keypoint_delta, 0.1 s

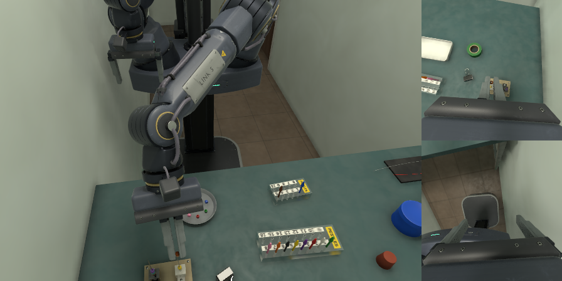R -206 412 663, 0 100 0, -100 0 -7, 110. L -61 464 187, 13 82 -56, -97 -1 -23, 7. Camera 599, 0 71 70, 100 0 0

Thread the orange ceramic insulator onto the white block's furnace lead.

R500500500500500500500500500 L497510505504500501496500499
